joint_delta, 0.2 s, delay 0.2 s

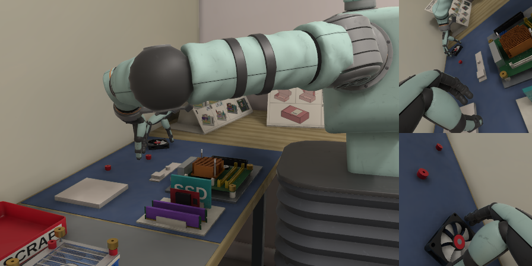R joints 62 55 -68 56 116 -42 -21, 631 -330 19, 0 1 -100, 84 54 1, 81, tips 13 -10 103, 20 88 105, 5 89 106. L joints 76 58 -74 101 107 -52 -2, 497 99 130, 0 0 -100, -35 94 0, 28, tips 13 -19 105, 20 -60 106, 6 -59 105. Torso joints 257. Base. Camera 82 979 449, 28 -92 -27, -96 -29 0

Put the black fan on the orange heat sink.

R503496483491514513484499t500500500i500501500m500500500 L500500500500500500500501t500501500i500500500m500500500 B500500500
